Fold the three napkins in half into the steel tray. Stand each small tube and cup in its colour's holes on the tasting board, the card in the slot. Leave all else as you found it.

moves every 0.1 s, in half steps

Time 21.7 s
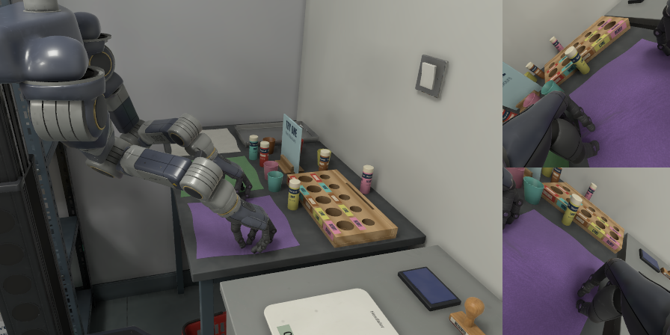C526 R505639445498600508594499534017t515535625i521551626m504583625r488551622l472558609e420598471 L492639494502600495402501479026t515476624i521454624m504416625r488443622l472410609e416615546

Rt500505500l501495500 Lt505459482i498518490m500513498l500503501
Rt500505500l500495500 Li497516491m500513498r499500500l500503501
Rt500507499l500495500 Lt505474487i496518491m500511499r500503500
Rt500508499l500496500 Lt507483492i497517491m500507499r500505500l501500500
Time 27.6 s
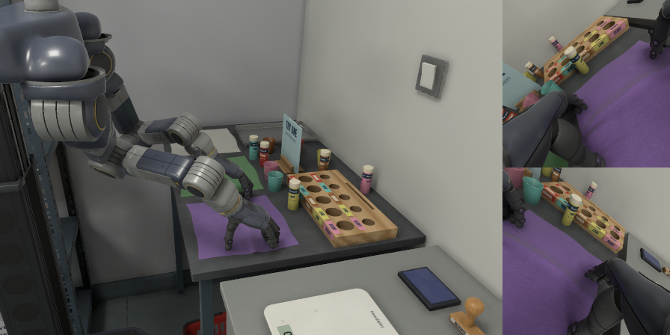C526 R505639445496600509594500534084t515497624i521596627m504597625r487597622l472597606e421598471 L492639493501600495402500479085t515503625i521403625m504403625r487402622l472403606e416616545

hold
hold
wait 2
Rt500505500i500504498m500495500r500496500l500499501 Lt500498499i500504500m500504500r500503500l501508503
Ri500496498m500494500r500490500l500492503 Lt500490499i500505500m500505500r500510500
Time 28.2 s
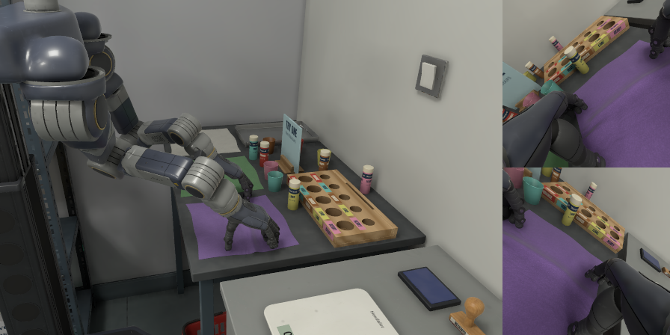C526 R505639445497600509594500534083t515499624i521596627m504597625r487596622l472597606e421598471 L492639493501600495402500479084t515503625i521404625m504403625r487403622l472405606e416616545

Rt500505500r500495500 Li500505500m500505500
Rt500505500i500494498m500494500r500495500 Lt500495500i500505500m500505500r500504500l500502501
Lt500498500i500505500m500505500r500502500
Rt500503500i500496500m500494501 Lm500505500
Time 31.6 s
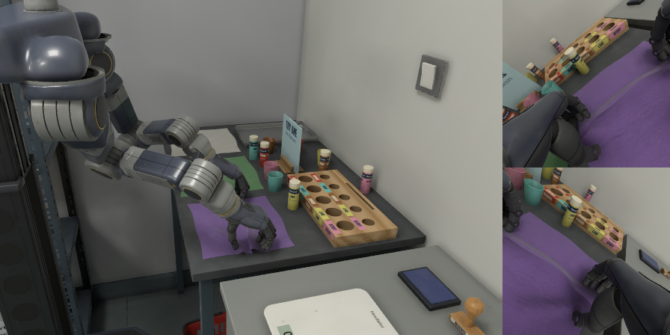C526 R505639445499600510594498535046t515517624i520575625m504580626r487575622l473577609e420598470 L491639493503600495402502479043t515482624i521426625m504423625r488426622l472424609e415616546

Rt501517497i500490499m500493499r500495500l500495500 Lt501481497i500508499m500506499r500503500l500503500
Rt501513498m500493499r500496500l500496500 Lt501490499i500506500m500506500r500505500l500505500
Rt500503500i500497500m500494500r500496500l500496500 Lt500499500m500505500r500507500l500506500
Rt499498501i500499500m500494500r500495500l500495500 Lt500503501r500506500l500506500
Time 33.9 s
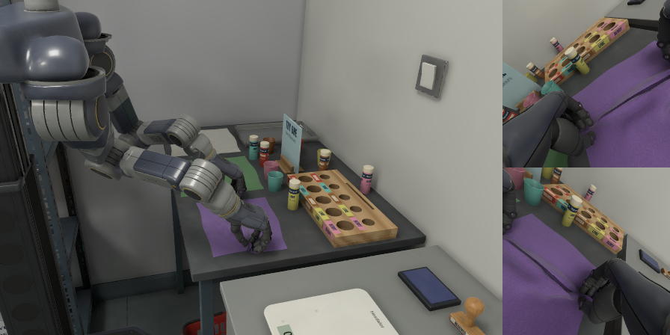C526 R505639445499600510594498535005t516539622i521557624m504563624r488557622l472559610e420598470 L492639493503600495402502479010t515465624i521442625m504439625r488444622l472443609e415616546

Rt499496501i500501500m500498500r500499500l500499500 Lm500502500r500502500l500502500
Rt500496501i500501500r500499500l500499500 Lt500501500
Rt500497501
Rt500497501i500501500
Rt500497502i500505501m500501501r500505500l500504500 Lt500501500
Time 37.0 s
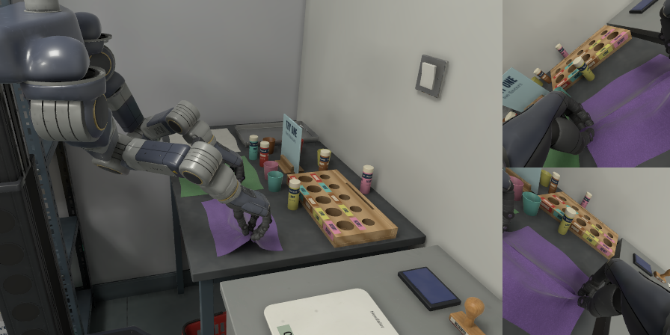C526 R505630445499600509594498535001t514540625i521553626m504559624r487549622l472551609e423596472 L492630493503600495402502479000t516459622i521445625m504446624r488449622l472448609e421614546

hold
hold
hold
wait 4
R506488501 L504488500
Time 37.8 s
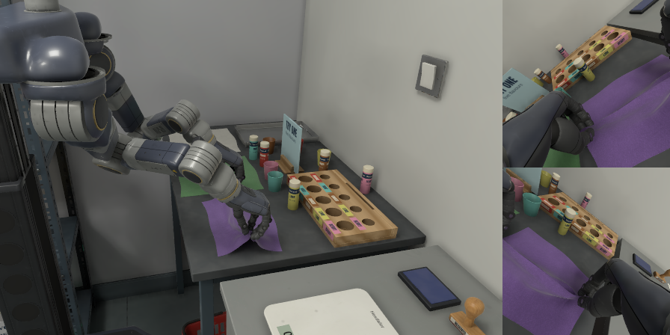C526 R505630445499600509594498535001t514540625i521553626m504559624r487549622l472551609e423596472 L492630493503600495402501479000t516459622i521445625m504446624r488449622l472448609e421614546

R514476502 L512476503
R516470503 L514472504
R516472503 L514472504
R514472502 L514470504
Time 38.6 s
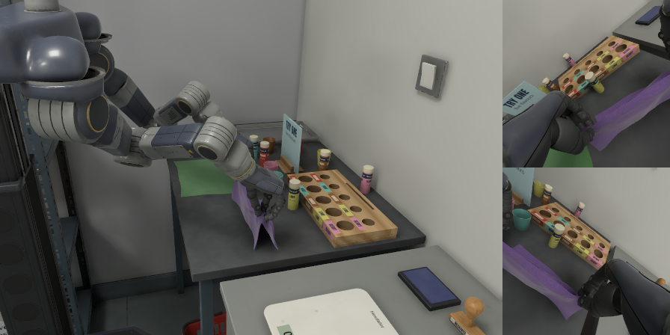C526 R513617447499600509594498535001t514540625i521553626m504559624r487549622l472551609e434593475 L499617495503600495402502479000t516459622i521445625m504446624r488449622l472448609e433607548

R517478506 L517478506
R518480504 L517480506
R516480503 L515480505
R516480503e523482508 L517478506
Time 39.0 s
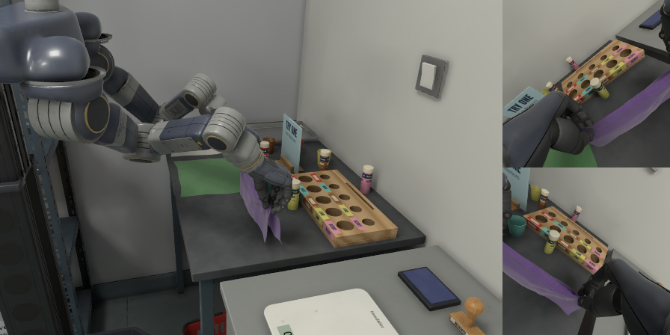C526 R517613448499600509594498535001t514540625i521553626m504559624r487549622l472551609e439590476 L503613497503600495402501479000t516459622i521445625m504446624r488449622l472448609e437604549

R518478504 L518478504
R518480504 L518478504
R516482503 L515482505
R509488500 L509488504
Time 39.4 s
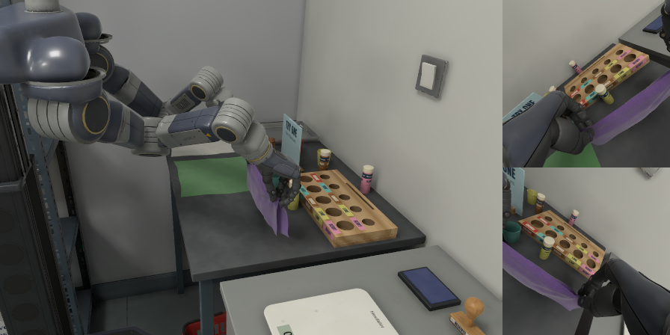C526 R521609449499600510594498535001t514540625i521553626m504559624r487549622l472551609e444587477 L507609498503600495402501479000t516459622i521445625m504446624r488449622l472448609e441601549

hold
R498498499
hold
hold
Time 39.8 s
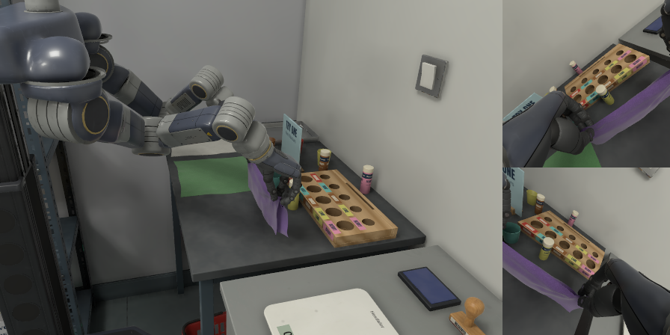C526 R521609449499600510594498535001t514540625i521553626m504559624r487549622l472551609e444587477 L507609498503600495402502479000t516459622i521445625m504446624r488449622l472448609e442601549

hold
hold
hold
hold
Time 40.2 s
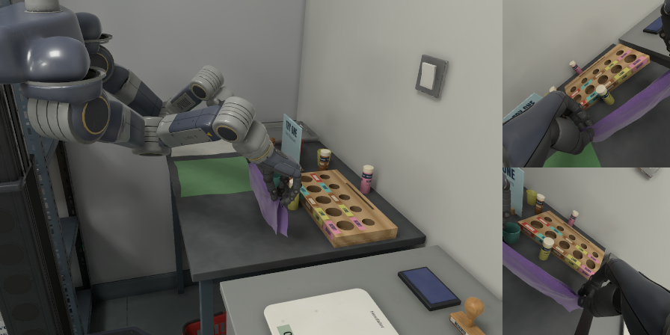C526 R521609449499600510594498535001t514540625i521553626m504559624r487549622l472551609e444587477 L507609498503600495402502479000t516459622i521445625m504446624r488449622l472448609e441601549

hold
hold
Re502536477
Re504568451
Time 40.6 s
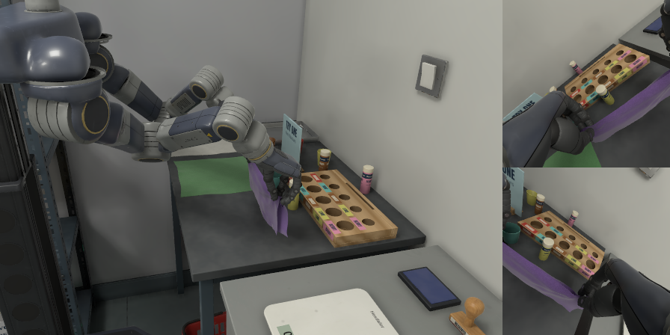C526 R521609449499600509594498535001t514540625i521553626m504559624r487549622l472551609e444590475 L507609498503600495402502479000t516459622i521445625m504446624r488449622l472448609e441601549

Re506574442
Re510566439
Re511558437
Re511552437
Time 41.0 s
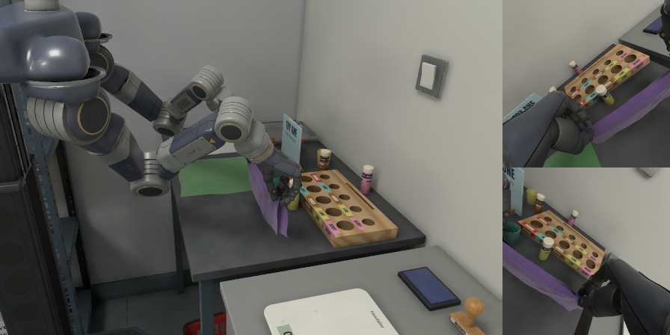C526 R521609449499600509594498535001t514540625i521553626m504559624r487549622l472551609e446604461 L507609498503600495402502479000t516459622i521445625m504446624r488449622l472448609e441601549

Re512546438
Re512540438
Re512532438
Re513526440
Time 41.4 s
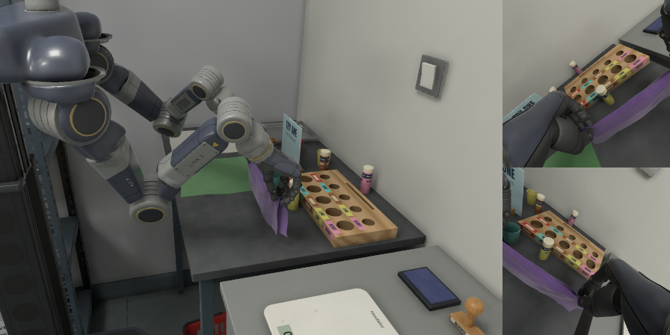C526 R521609449499600509594498535001t514540625i521553626m504559624r487549622l472551609e448613448 L507609498503600495402502479000t516459622i521445625m504446624r488449622l472448609e441601549

Re514522445
Re513518447
Re512516448 L498498499
Re511512450
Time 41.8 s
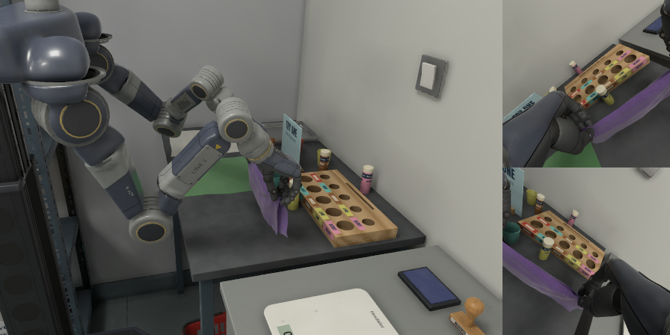C526 R521609449499600509594498535001t514540625i521553626m504559624r487549622l472551609e451618436 L507609498503600495402502479000t516459622i521445625m504446624r488449622l472448609e441601549

Re511510455
hold
hold
hold
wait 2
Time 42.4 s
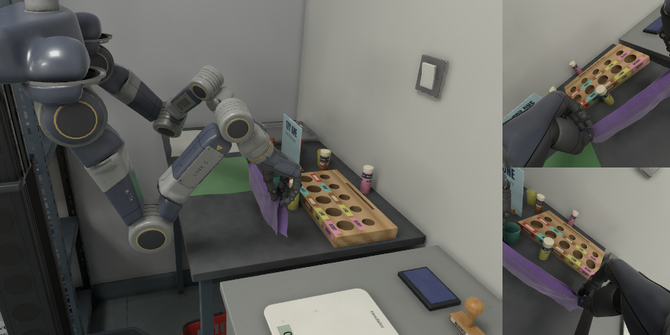C526 R521609449499600510594498535001t514540625i521553626m504559624r487549622l472551609e452619430 L507609498503600495402502479000t516459622i521445625m504446624r488449622l472448609e441601549

Le494520475
Le488538453
Le485540445
Le486536443
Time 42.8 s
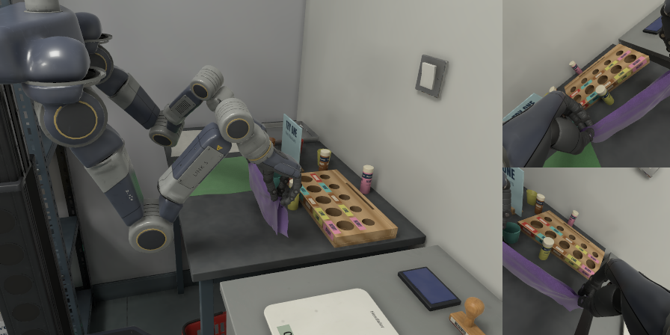C526 R521609449499600510594498535001t514540625i521553626m504559624r487549622l472551609e452619430 L507609498503600495402501479000t516459622i521445625m504446624r488449622l472448609e439607541

Le486532443
Le487526446
Le488522449
Le488518449
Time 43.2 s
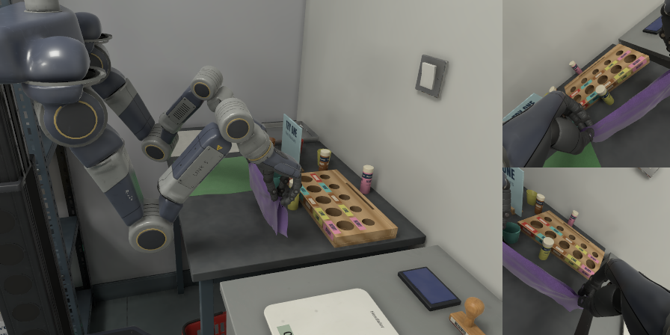C526 R521609449499600510594498535001t514540625i521553626m504559624r487549622l472551609e452619430 L507609498503600495402501479000t516459622i521445625m504446624r488449622l472448609e436613529

Le487516450
L498500499503500499500e491512457
Le495506476
hold
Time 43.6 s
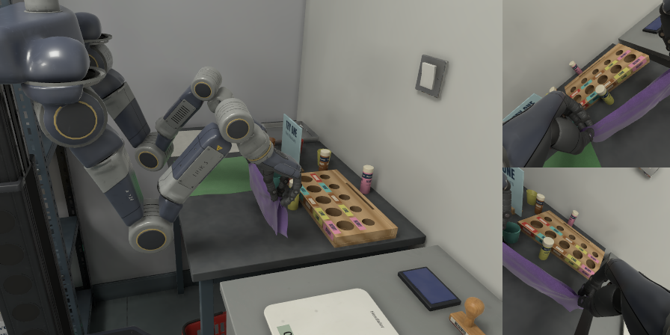C526 R521609449499600510594498535001t514540625i521553626m504559624r487549622l472551609e452619430 L507609498503600496402502479000t516459622i521445625m504446624r488449622l472448609e434616521

L497498501
hold
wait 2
R499496497 L499496497498500499500
R505486485499504493500 L501486483498500495500
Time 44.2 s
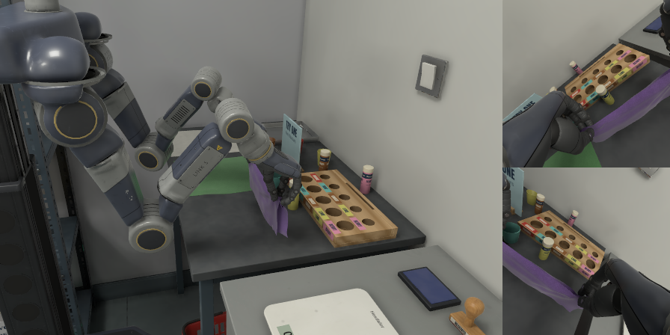C526 R521609449499600510594498535001t514540625i521553626m504559624r487549622l472551609e452619430 L507609498503600495402502479000t516459622i521445625m504446624r488449622l472448609e434616521

R512474473498506486500 L505474469497502488500
R515468467498508486500 L506468463498502486500
R515466465498508486500 L506466463496502485500
R517468466497508483500 L507468464496502485500
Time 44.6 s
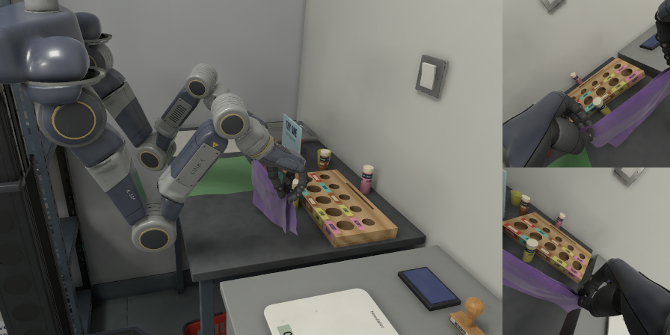C526 R525602442509599508595489530001t514540625i521553626m504559624r487549622l472551609e454618430 L509602490513599493403511480000t516459622i521445625m504446624r488449622l472448609e436615519

R516468468497508483500 L507468464498502486500
R515468467498508484500 L507468466498502486500
R515468467498508484500 L507468466496502485500
R515468467496508485500 L507468464495502487500
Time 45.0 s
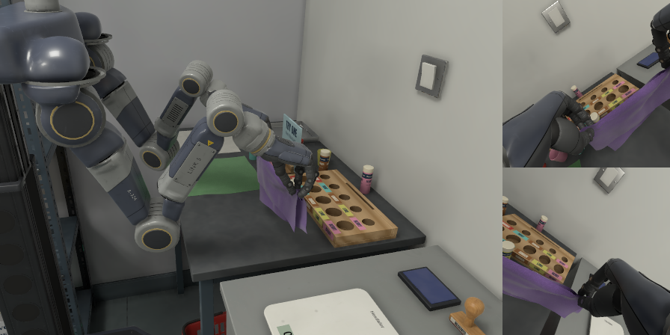C526 R530596435522597505594478524001t514540625i521553626m504559624r487549622l472551609e457617429 L511596482523597490404521481000t516459622i521445625m504446624r488449622l472448609e439613516

R516468468496508485500 L506468463496504485500
R516468470498508484500 L505470465496502485500
R515468467498508484500 L506470463496502485500
R515468467498508484500 L507468464498502486500
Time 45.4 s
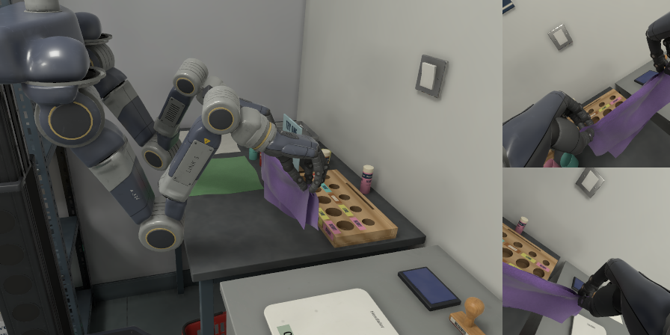C526 R534589427533594502593467519001t514540625i521553626m504559624r487549622l472551609e459616428 L514589474533593487407531482000t516459622i521445625m504446624r488449622l472448609e442611513

R516468468497508483500 L507468466498502486500
R516468468497508483500 L507468466496502485500
R516468470498510484500 L507468466496502485500
R514470469498510484500 L507468466496502485500
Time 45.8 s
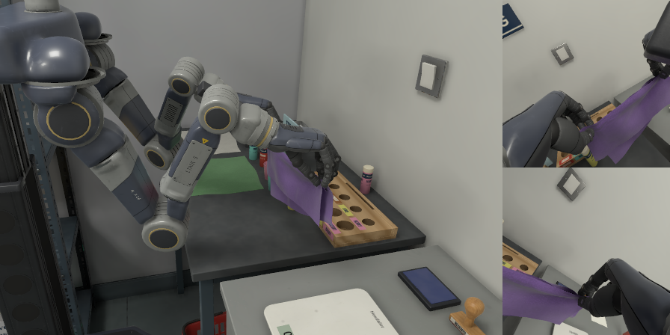C526 R539582420544590498589457514001t514540625i521553626m504559624r487549622l472551609e461615427 L516582466543589484410540483000t516459622i521445625m504446624r488449622l472448609e445609510

R513472471498508486500 L504472467495502487500
R508482482498504490500 L502482481497502492500
R503492493 L498492495
hold
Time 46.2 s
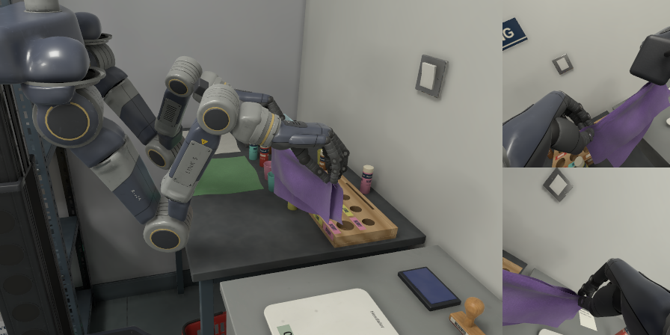C526 R541578416550586495586451511001t514540625i521553626m504559624r487549622l472551609e463615426 L517578461548586482412545483000t516459622i521445625m504446624r488449622l472448609e446608509

hold
hold
hold
B500500502
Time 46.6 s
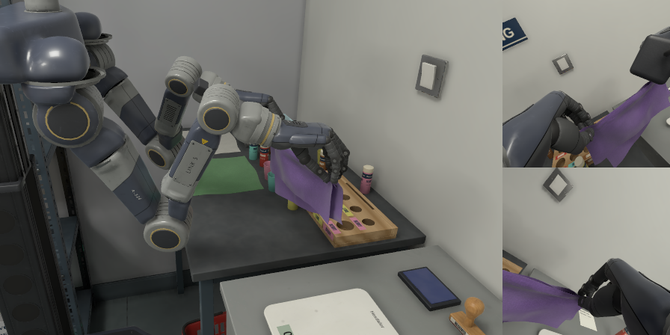C526 R541578416550586495586451511001t514540625i521553626m504559624r487549622l472551609e463615426 L517578461548586482412545483000t516459622i521445625m504446624r488449622l472448609e446608509

B500499509
B500499521
B499498533
R496498503 L498498504 B499497544
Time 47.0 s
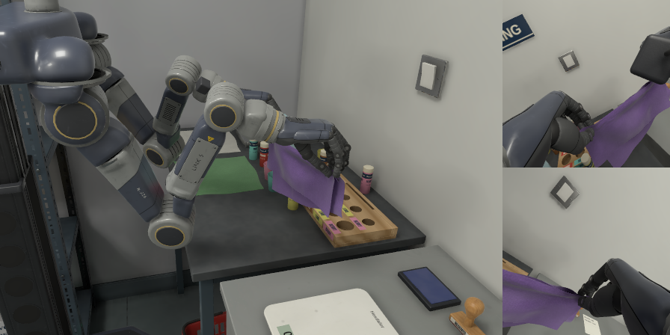C526 R544578424550586498585451516001t514540625i521553626m504559624r487549622l472551609e464615430 L517578468549586485414545478000t516459622i521445625m504446624r488449622l472448609e443608511

B499497554
B499497562
B499496568
B499495573
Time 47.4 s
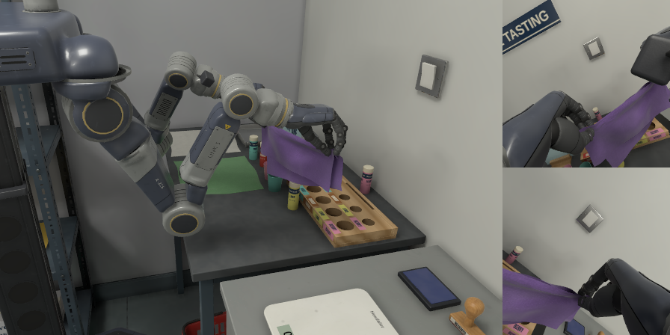C526 R547578450550586507581451532001t514540625i521553626m504559624r487549622l472551609e468615442 L513578489551586494419545462000t516459622i521445625m504446624r488449622l472448609e433608518

B499495576
B499495576
B499495575
B499496571
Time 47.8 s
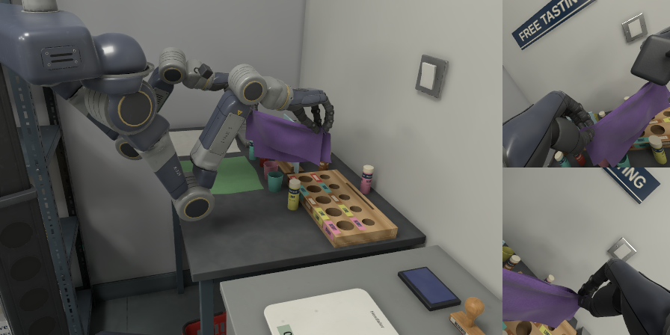C526 R545578484547586518572451549001t514540625i521553626m504559624r487549622l472551609e470615457 L503578513551586506430545445000t516459622i521445625m504446624r488449622l472448609e418608523

B499496565
B499497557
B500497548
B500498538
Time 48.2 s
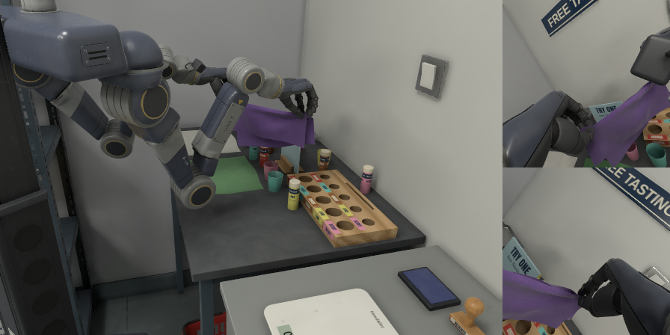C526 R538578509543586526562451561001t514540625i521553626m504559624r487549622l472551609e469615470 L492578530549586515441545433000t516459622i521445625m504446624r488449622l472448609e406608525

B500498526
B499499514
B500500508
B502502516
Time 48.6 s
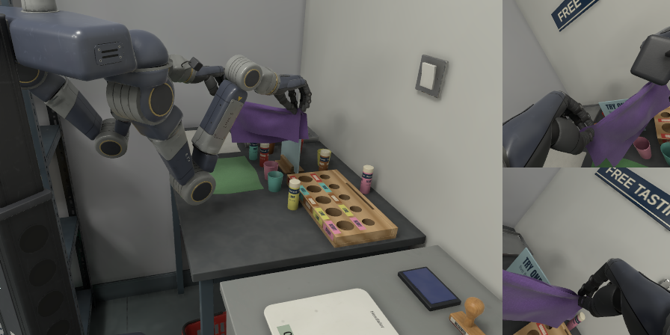C526 R535578516541586529558451565001t514540625i521553626m504559624r487549622l472551609e469615473 L488578535548586518445545430000t516459622i521445625m504446624r488449622l472448609e403608525

B505503533
B506504549
B507505559
B508506563
